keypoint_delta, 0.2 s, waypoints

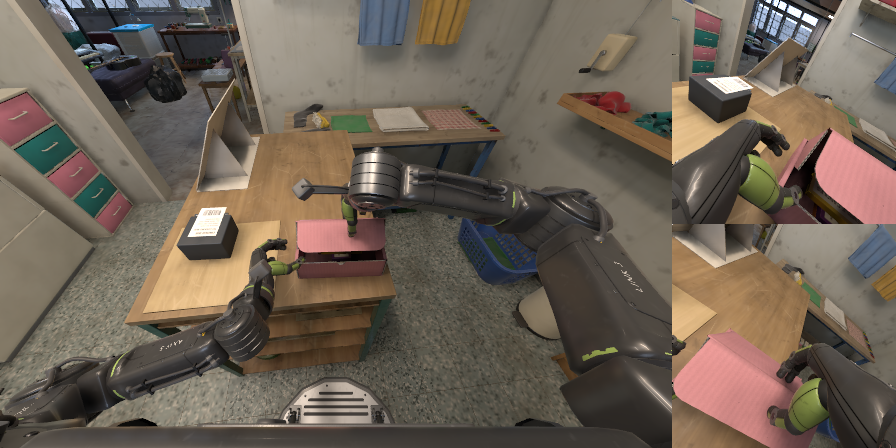R 33 385 349, 0 100 -1, -4 1 100, 40, tips 15 19 124, 24 72 125, 6 74 125, -10 40 66, -21 39 60. L -110 455 314, 57 47 67, 76 1 -65, 51, tips 15 -14 124, 24 -81 126, 6 -79 126, -10 -40 66, -22 -40 58. Base. Head 0 48. Camera 563, 0 74 67, 100 0 0

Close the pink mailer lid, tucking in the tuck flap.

R501511480498504556499491518t501508499i499497500m500497499r500500497l501501498 L471467520505528458516523481t500501500i500500500m500499500r500499500l500501501 B500500500
